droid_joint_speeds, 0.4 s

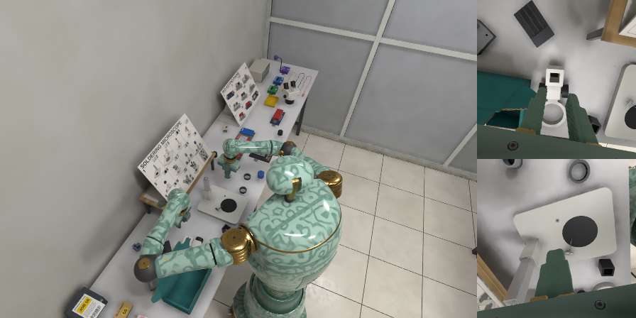R joints 81 14 -73 82 113 -112 -16, 514 -14 198, 0 16 -99, -89 -45 -8, 0. L joints 88 74 -81 129 119 -111 -60, 382 327 228, 9 6 -99, 48 -88 -1, 26. Torso joints 340. Base. Camera -325 511 1443, 54 -39 -75, -57 -82 1

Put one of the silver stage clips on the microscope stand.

[-0.33, 0.48, 0.30, 0.74, -0.42, 0.23, -1.00, 0.85, -0.10, -0.72, -0.25, -0.24, -0.26, 0.09, 1.31, 0.79, 0.000, 0.000, 0.000, 0.000]
